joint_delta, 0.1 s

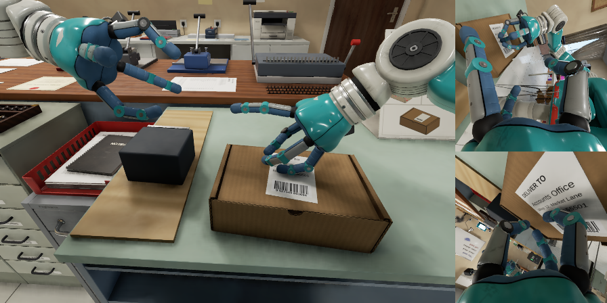R joints 49 18 -46 81 -105 66 49, 469 47 846, -2 69 -72, -100 -2 1, 10, tips 0 -12 123, 33 0 121, 0 12 123, -95 0 108. L joints 26 69 -34 113 -44 46 -48, 401 187 974, 9 -95 -31, 46 -23 86, 60, tips 0 37 123, 90 0 114, 0 -37 123, -97 0 108. Torso joints 437. Base. Head 17 33. Camera 161 26 1049, 80 24 -55, 29 -96 0

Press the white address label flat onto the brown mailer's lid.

R527478513408532494432499t500499500i511500502m500499501r500500500 L501499499498500501500501t500499500i504500497m500500500r500500500 B500500500
